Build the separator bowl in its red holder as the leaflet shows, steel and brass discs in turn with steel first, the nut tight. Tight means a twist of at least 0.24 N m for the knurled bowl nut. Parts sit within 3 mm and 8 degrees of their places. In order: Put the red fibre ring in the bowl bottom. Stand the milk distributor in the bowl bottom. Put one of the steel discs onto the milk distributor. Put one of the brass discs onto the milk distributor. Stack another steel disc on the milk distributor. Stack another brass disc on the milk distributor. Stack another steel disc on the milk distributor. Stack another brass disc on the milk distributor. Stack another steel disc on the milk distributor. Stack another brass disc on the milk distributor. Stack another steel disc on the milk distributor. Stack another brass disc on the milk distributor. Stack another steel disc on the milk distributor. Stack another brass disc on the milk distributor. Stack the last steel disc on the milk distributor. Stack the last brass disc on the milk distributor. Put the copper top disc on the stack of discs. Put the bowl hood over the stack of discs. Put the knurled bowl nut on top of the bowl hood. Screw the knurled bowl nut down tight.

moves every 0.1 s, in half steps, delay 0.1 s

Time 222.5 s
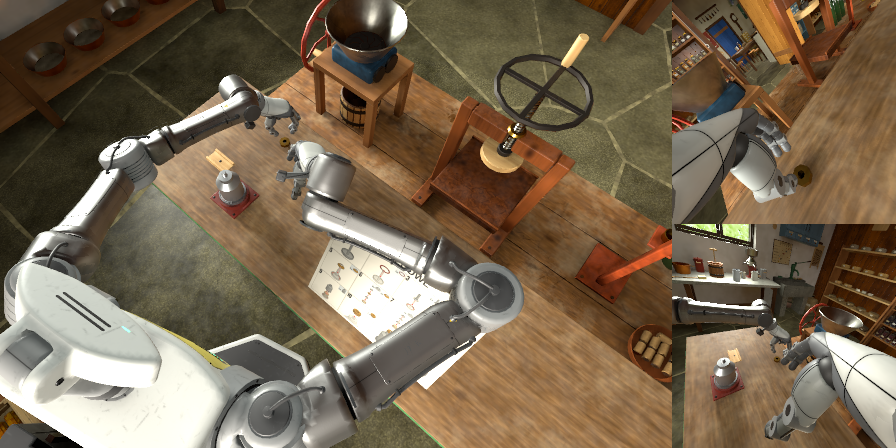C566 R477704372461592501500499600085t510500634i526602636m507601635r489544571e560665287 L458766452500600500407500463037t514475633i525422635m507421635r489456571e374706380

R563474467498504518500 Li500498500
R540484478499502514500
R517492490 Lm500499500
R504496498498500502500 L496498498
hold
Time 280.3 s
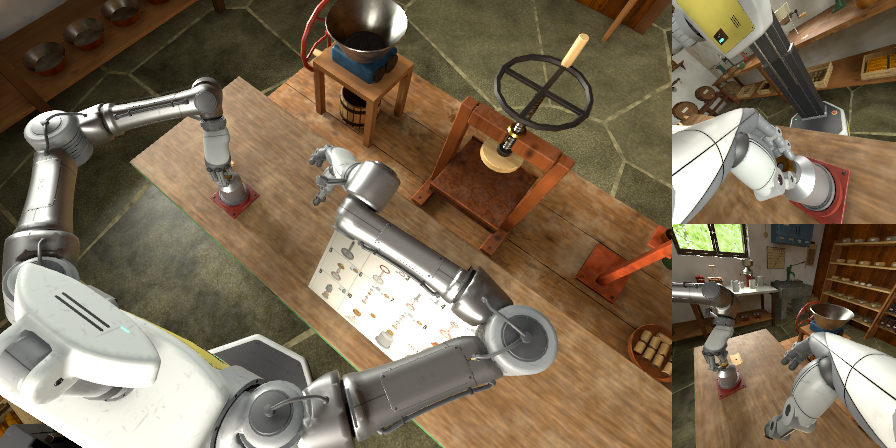C566 R488699366450587501502500600085t510500634i526602636m507601635r489544571e568661269 L418747400500600500490500600020t515471633i525440634m506429635r489453560e346684383

Lt501467487
Lt501467487
Lt500471490i498510496m500519491
L500498498t500486497i499504499m500509497
Lt500501500i500499500m500501500
L500500500m500499500
L500500502
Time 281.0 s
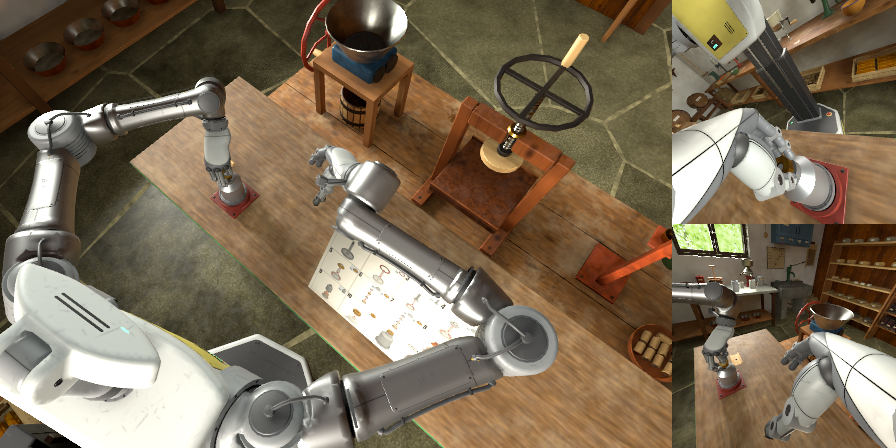C566 R488699366450587501502500600085t510500634i526602636m507601635r489544571e568661269 L418747400500600500494500600023t515473634i526439635m505427636r489453560e347685383

Lt500500499i500499500
L500498502t500501500i500498500m500499500
L498498502t499505500i500493500m500495500r500501502e508494503
Lt499508500i501484500m501490499r500502505
L500498500502482500500t498511501i500479500m501489500r500501506
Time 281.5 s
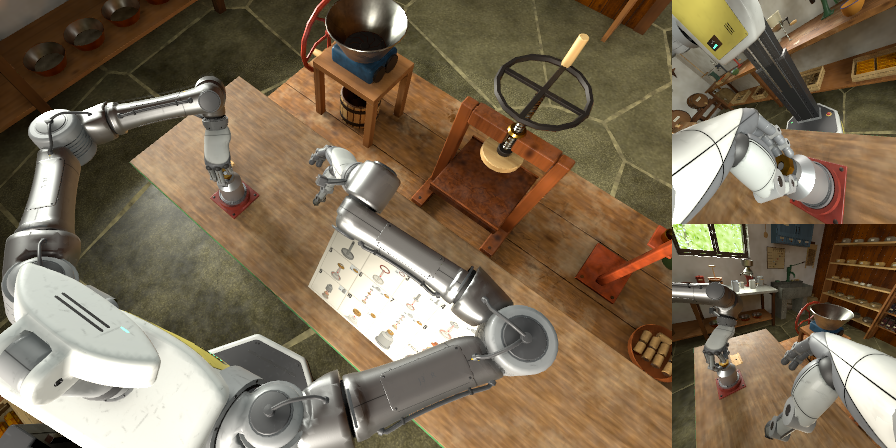C566 R488699366450587501502500600085t510500634i526602636m507601635r489544571e568661269 L418747401500600500495500600031t514476633i526433635m505423636r489454561e347684383

L500498498502458500500t499506501i499480500m501494500r500501506
L498498498500434500500t500501500i499493500m501500500r500501505
L498498496500416500500i500501501r500502504
L498498498500406498500t500498500m500502500r500501503e420486470
L498498498500404498500
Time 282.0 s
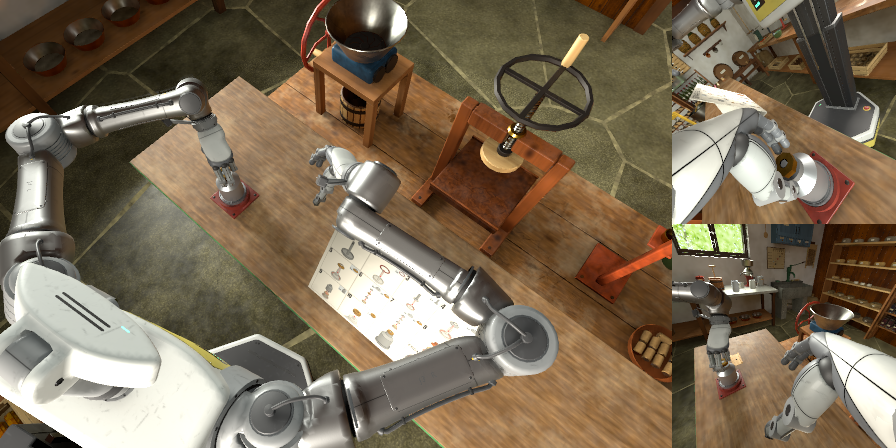C566 R488699366450587501502500600085t510500634i526602636m507601635r489544571e568661269 L418747401499600500444499583049t513482634i526416635m507417635r489456570e337683380

L498498498500404498500i500501500
L498498498502404498500
L498498498502404498500
L500498496502408498500
L501498494502410498500e463528470
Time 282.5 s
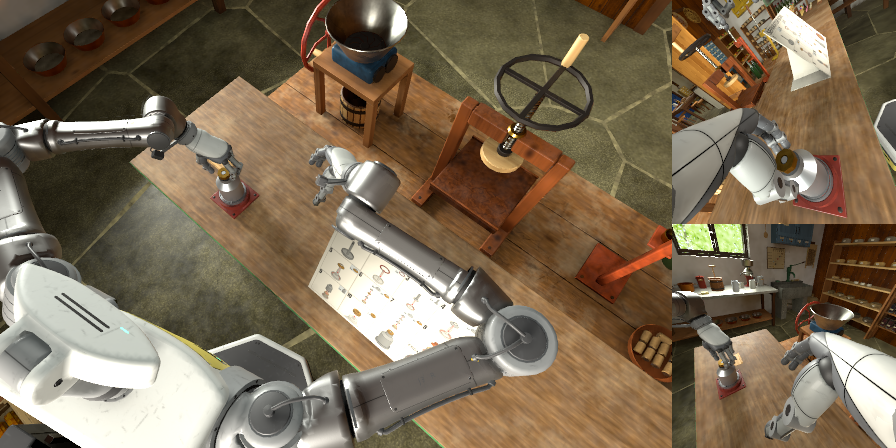C566 R488699366450587501502500600085t510500634i526602636m507601635r489544571e568661269 L418747401498600500400499509048t513482634i526417636m507417635r489456571e318677371

L501498494502410498500
L501498494502410498500
L502498496502412498500
L502498498504424498500
L500498500504444500500
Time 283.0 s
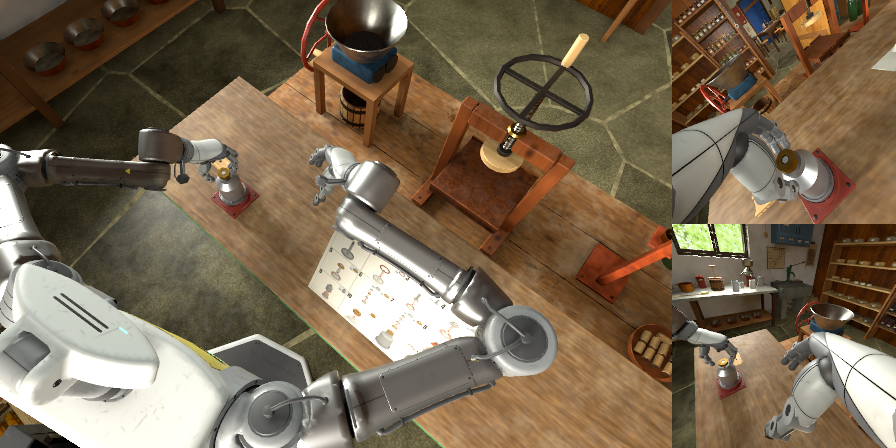C566 R488699366450587501502500600085t510500634i526602636m507601635r489544571e568661269 L418747401500600499425499434048t513482634i526417636m507417635r489456571e312688365

L500500498502466500500
hold
hold
hold
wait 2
L504498498
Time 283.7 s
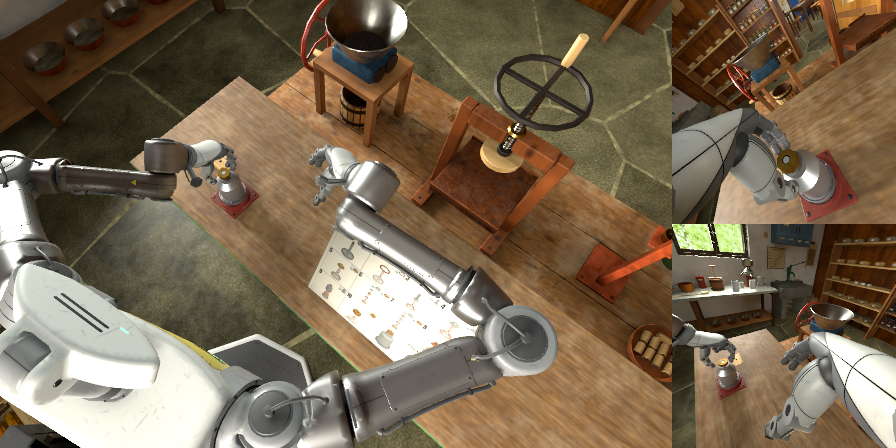C566 R488699366450587501502500600085t510500634i526602636m507601635r489544571e568661269 L418747401500600500441500420048t513482634i526417636m507417635r489456571e314695365

L508498497
L508498497
hold
hold
L500498498500496500500
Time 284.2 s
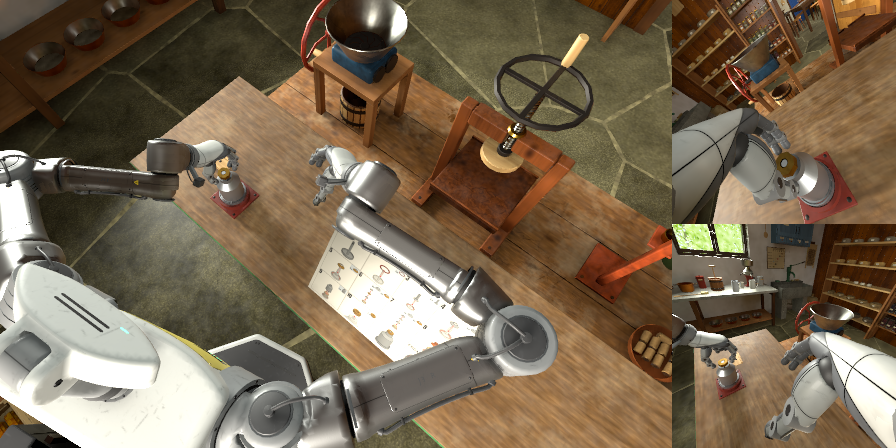C566 R488699366450587501502500600085t510500634i526602636m507601635r489544571e568661269 L420747401500600500440500420048t513482634i526417636m507417635r489456571e316696365

L500498498500482500500
L500498498500466500500
L500498498500452500500
L500498498500446502500t500498500i500502500m500502500
L502498498500454502500t501495500i500506500m500505500
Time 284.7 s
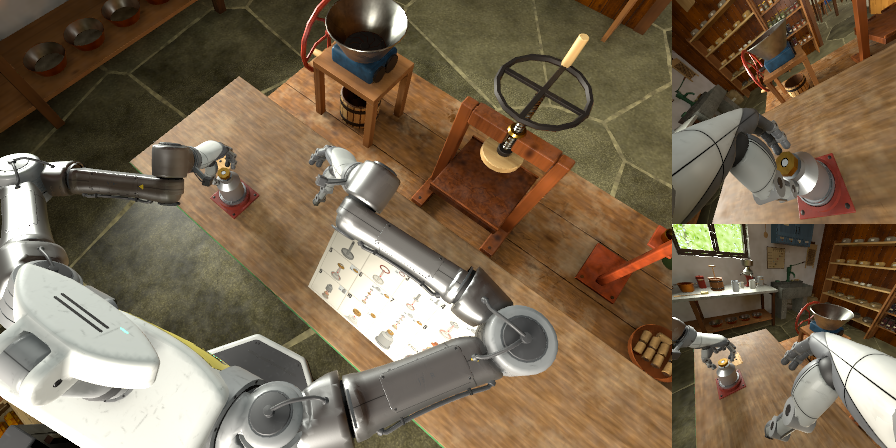C566 R488699366450587501502500600085t510500634i526602636m507601635r489544571e568661269 L419747401501600500460500408048t513482634i526417636m507417635r489456571e320701366

L502498498500468502500m500505500
L500498498502484502500t501496500i500506500m500505500
Lt501496500i500506500m500505500
L498500496500500500500i500506500m500505500
L500500498500504500500t501496500i500506500m500505500
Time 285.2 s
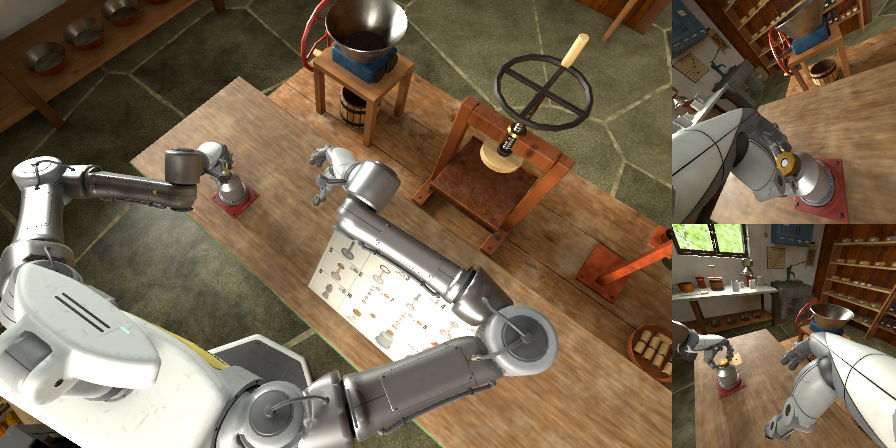C566 R488699366450587501502500600085t510500634i526602636m507601635r489544571e568661269 L420747401500600501485500401035t514476634i526425636m507424635r489456571e327706368

L500500498500526500500t501496500i500501500m500500499
L500500496500552500500t501496500
L498498496500574500500t500494499i499505499m500505499
L498498498500588500500t501481495i498513497m500512497r500500497
L498498500498594498500t503469489i497519494m499519494
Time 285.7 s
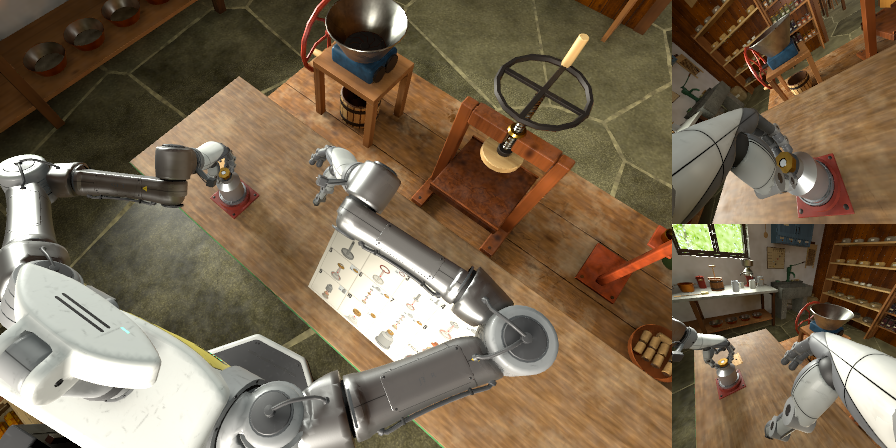C566 R488699366450587501502500600085t510500634i526602636m507601635r489544571e568661269 L420747400499600500452500412028t515472634i526428636m507425635r489456571e319700366

L498498500498596498500t503466486i497518493m499518492r500500497
L498496500500592498500t504464486i498519494m499519493r500500497
L496496500500584498500t504464486i498518494r500500497
L498496502500566498500t504464486r500500497
L500496502500546498500t504464486r500499497
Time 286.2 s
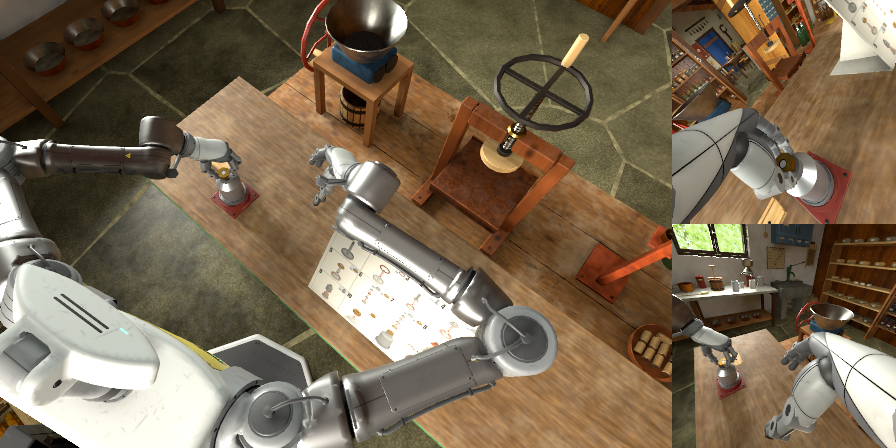C566 R488699366450587501502500600085t510500634i526602636m507601635r489544571e568661269 L419748400499600500403499477024t515471634i526432636m506429635r489456566e313682367

L500496500500524498500t503464485r500499497e513488511
Lt503464485r500499497
Lt503464485
Lt503465486r500499498
L500498498500504500500t503465486m500519492
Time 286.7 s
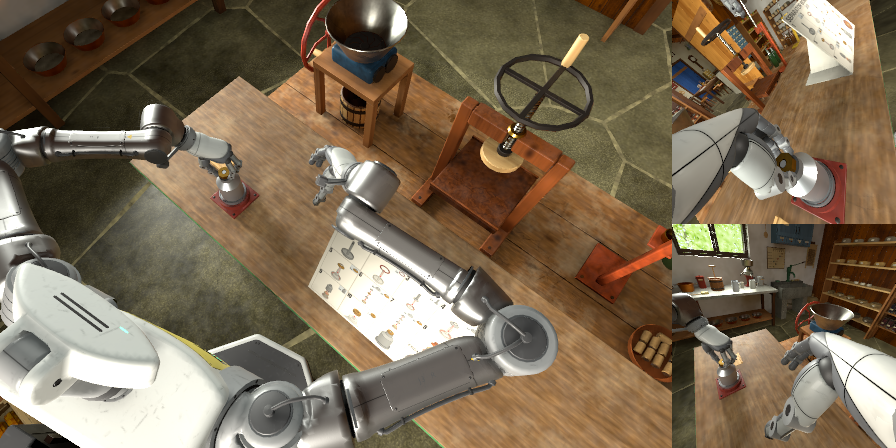C566 R488699366450587501502500600085t510500634i526602636m507601635r489544571e568661269 L419747401500600500400500498024t515471634i526432636m506428635r489455562e315678369

L500498500500526502500t503465486r500499499
L500498500500550502500t503465486
L500498498500560500500t503465486
L500496498500560500500t503465485
L502496498498554500500t503465485
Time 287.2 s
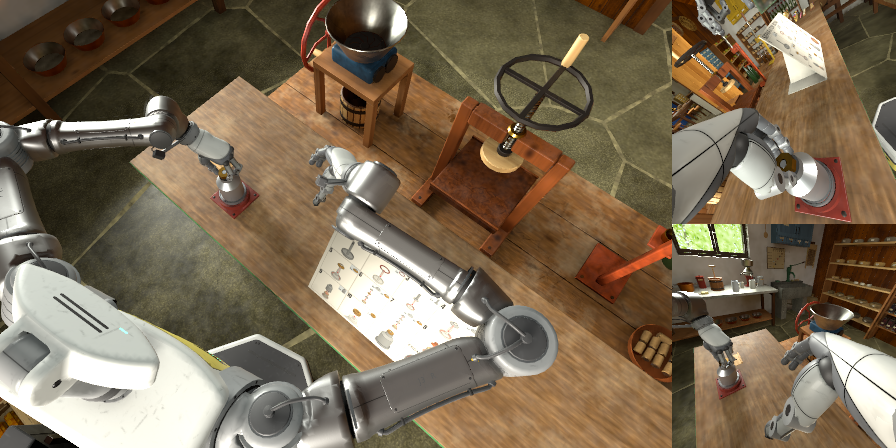C566 R488699366450587501502500600085t510500634i526602636m507601635r489544571e568661269 L419747401500600501404500528024t515471634i526432636m506428635r489454560e319678372

L502496498498546500500t503465485
L502496498500536500500t503464486
L502496496500526502500t502464486
L502496496500514502500t502464486
Lt502464486m500518492
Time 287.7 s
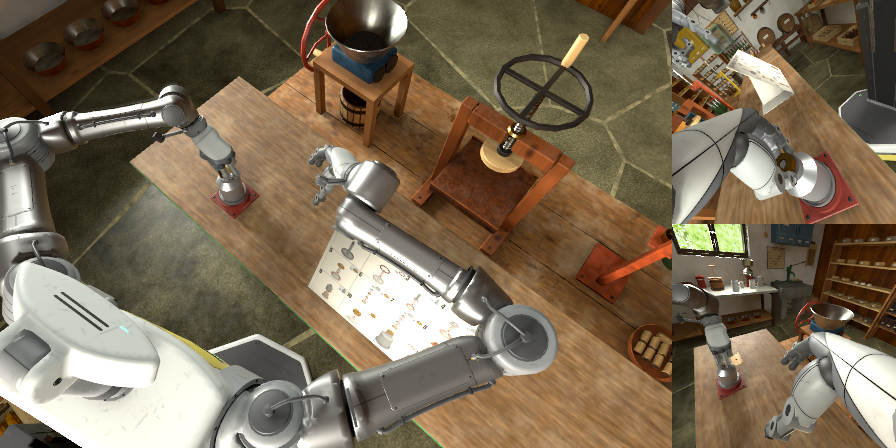C566 R488699366450587501502500600085t510500634i526602636m507601635r489544571e568661269 L419747401500600500421500561024t515471634i526432636m506429635r489454560e327682376

Lt502464485
Lt502464485
L500496498500506500500t502464485
L500498498500530500500t502464486
L502498498500552500500t502464486e548508521
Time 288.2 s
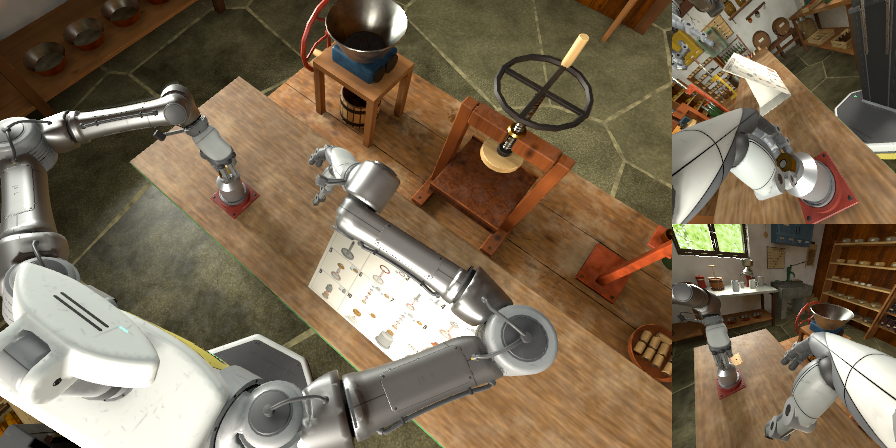C566 R488699366450587501502500600085t510500634i526602636m507601635r489544571e568661269 L419748401500600500423500564024t515471634i526432636m506429635r489454560e328682376

L504496498500556500500t502464486
L504496498500550502500t502464486
L502498496500540502500t502464486
L500498496500530500500t502464486
L500498496502516500500t502464486
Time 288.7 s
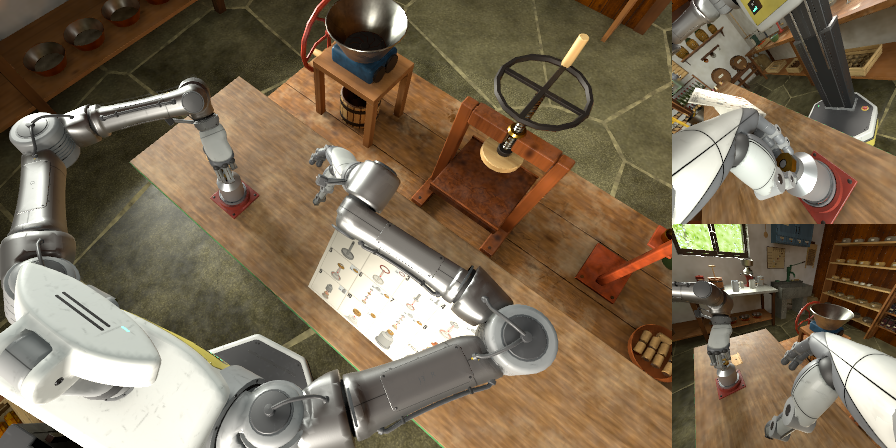C566 R488699366450587501502500600085t510500634i526602636m507601635r489544571e568661269 L419748401500600500457500590024t515471634i526432636m506429635r489454560e339684381

Lt502464486
L500498498500502502500t502464486
Lt502464486
Lt502464486
L502498498500502500500t502464486
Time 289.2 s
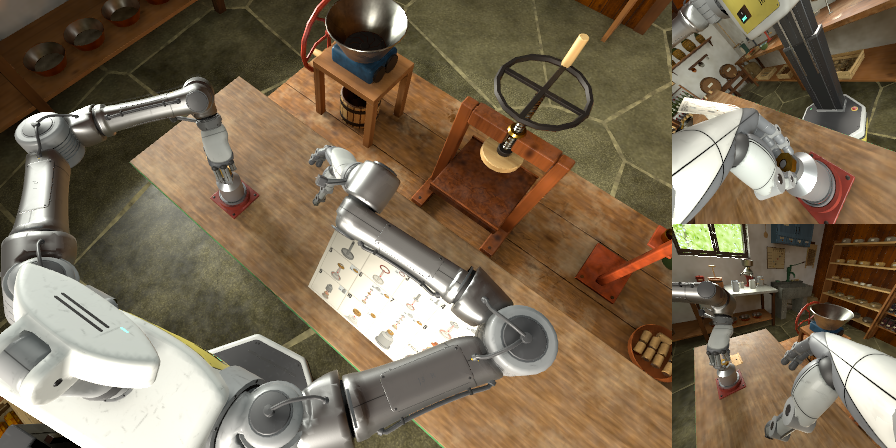C566 R488699366450587501502500600085t510500634i526602636m507601635r489544571e568661269 L419748401500600500464500593024t515471634i526432636m506429635r489454560e341684381

L500498498500514500500t502464486
L498498498500526500500t502464486m500518493
L500496498502532500500t502464486
L500496500502534500500t502464486
L500498500500534502500t502464486e537498510
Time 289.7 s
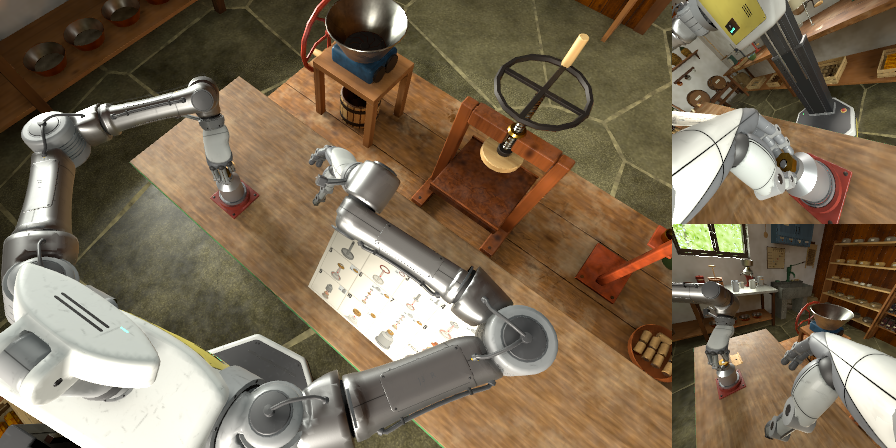C566 R488699366450587501502500600085t510500634i526602636m507601635r489544571e568661269 L419748401500600500479500598024t515471634i526432636m507429635r489454560e344685382

L500498498500534502500t502464486
L500498498502534502500t502464486
L500498498502530500500t502464486
L500498498500520500500t502464486
Lt502464486
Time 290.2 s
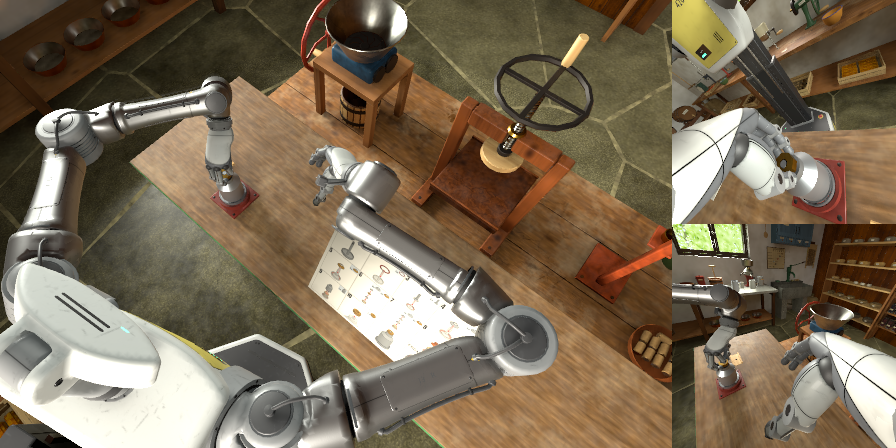C566 R488699366450587501502500600085t510500634i526602636m507601635r489544571e568661269 L419748401500600500509500600024t515471634i526432636m507429635r489454560e351685384

Lt502464486
Lt502464486
Lt501472491i497514495m499514495
L502498498502498502500t500490498i499505499m500505499
L502498498502496502500t500501500i500499500m500499500
L502498498502494500500
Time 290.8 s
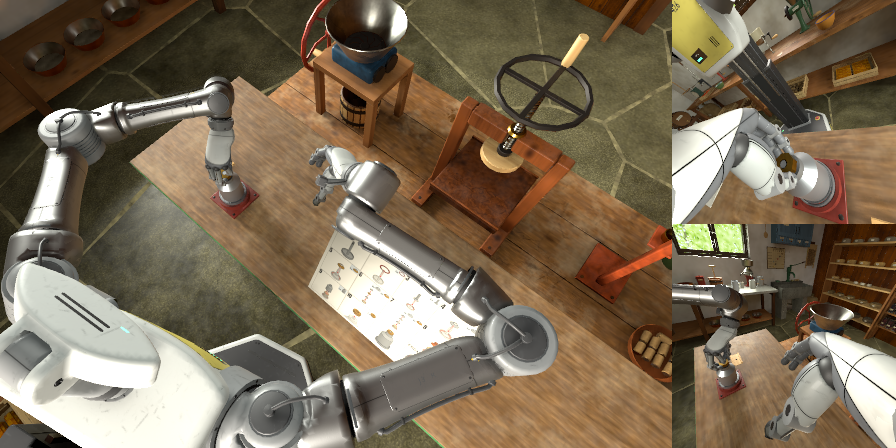C566 R488699366450587501502500600085t510500634i526602636m507601635r489544571e568661269 L419747401500600500511500599026t515473634i526432636m507428635r489454560e352685384

L502498498500494500500i500499500m500499500
L502498496500494500500t500500499i500499500m500499500
L502498496500490500500t500502500i500497500m500498500
L500498496500470500500t499505499i499492499m500494499r500501503
L500498498500448500500t499508500i499488499m500492500r500502506
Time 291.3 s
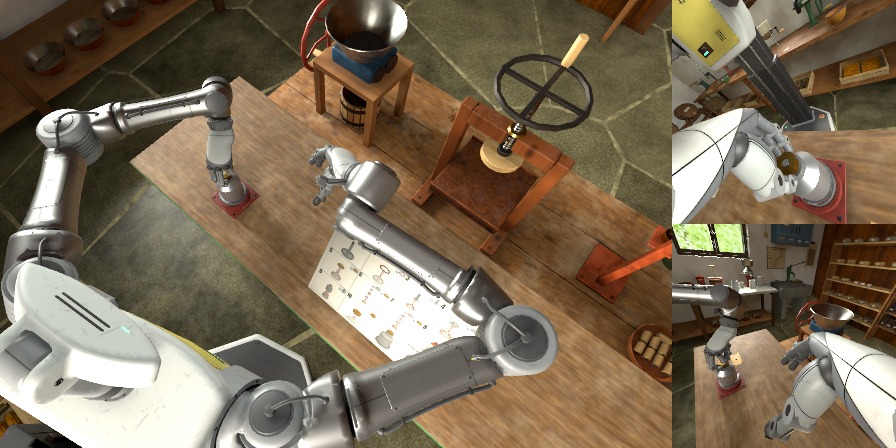C566 R488699366450587501502500600085t510500634i526602636m507601635r489544571e568661269 L419748401500600500505500600031t514474634i527428636m507426636r489454560e351685384

L498498498502426498500t499507500r500502508e444494486
L498498498502408498500t500503500i500496500m499497500r500502507
L496496496500400498500t500499500r500501505
L498498498500400498500e418486466
L498498498500402498500
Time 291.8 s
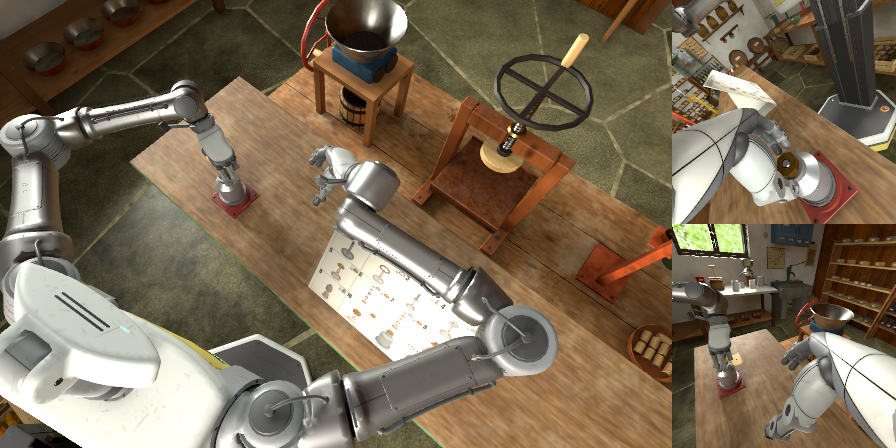C566 R488699366450587501502500600085t510500634i526602636m507601635r489544571e568661269 L419747401499600500432499573047t513481634i526418635m507418635r489457570e334683379

L498498498502402498500
L500498498502404498500
L500498496502408498500
L499498494502408498500e458526468
L501498494502408498500
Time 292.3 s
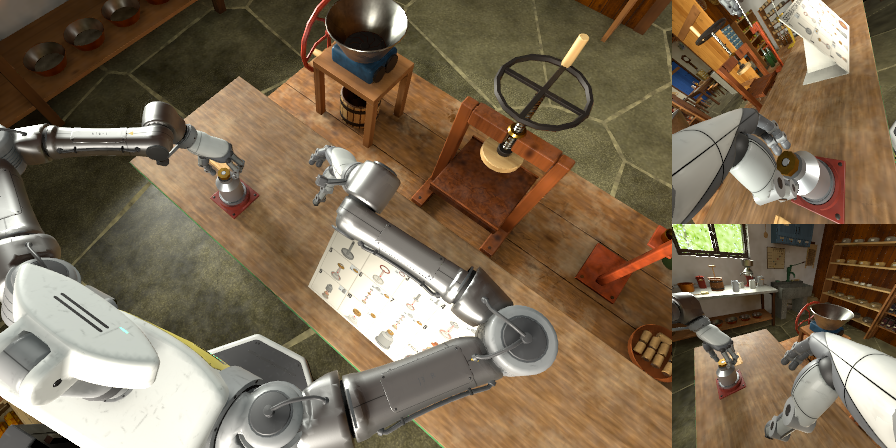C566 R488699366450587501502500600085t510500634i526602636m507601635r489544571e568661269 L419747401498600500400498493046t514480634i526418635m507418635r489457571e316677370

L502498496502408498500e490574479
L502498498504410498500
L502500498504426498500
L502500498502446500500
L500498498502470500500
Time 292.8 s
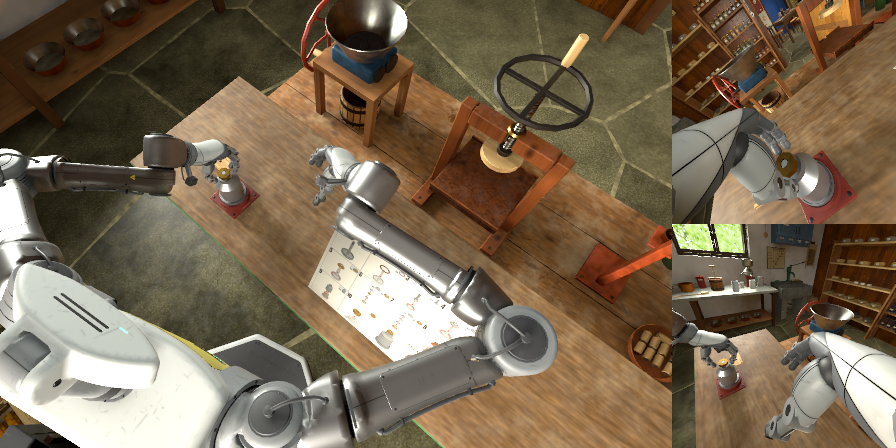C566 R488699366450587501502500600085t510500634i526602636m507601635r489544571e568661269 L420747401500600500429500429046t514480634i526418635m507418635r489457571e314694365

L500498498502488500500
hold
L498498498500500502500
L500498498
hold
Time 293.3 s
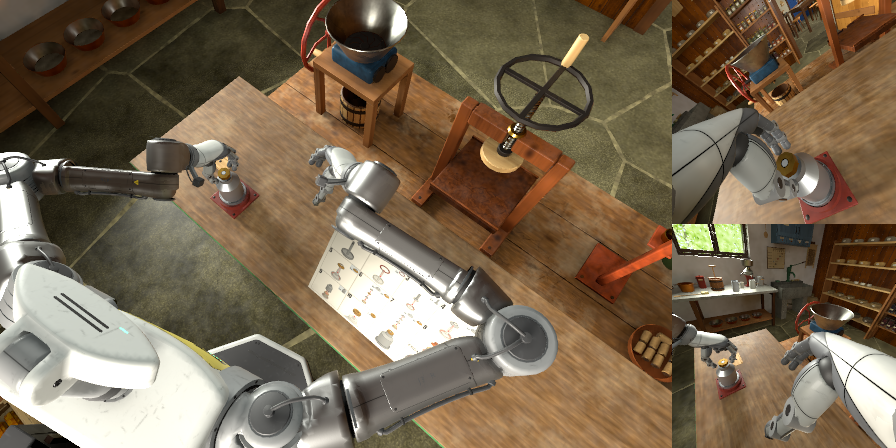C566 R488699366450587501502500600085t510500634i526602636m507601635r489544571e568661269 L419747401500600500440500420046t514480634i526418635m507418635r489457571e316697365

hold
Lt500497500i500504500m500504500
Lt501496500i500505500m500505500
Li500505500m500505500
Lt501497500i500505500m500505500
Lt500497500i500505500m500505500
